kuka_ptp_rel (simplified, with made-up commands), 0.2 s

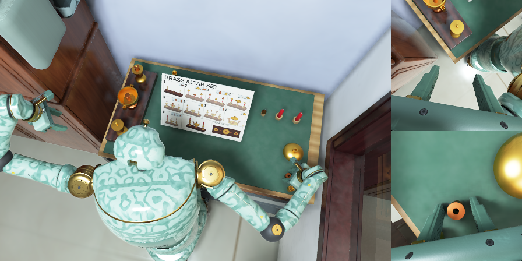R joints 123 141 -105 97 -116 105 -125, 152 -621 26, 22 25 -94, 75 -66 0, 44. L joints 143 73 -65 115 -111 157 -70, 342 311 410, 13 -29 -95, -92 -39 -1, 58. Torso joints 169. Base. Camera -115 -197 1444, 35 0 -94, -6 -100 -2

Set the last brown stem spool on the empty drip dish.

R: PTP_REL {A1 -0.06, A2 -0.28, A3 -0.03, A4 -0.54, A5 0.46, A6 0.28, A7 -0.37}
R: GRIP(3.8)
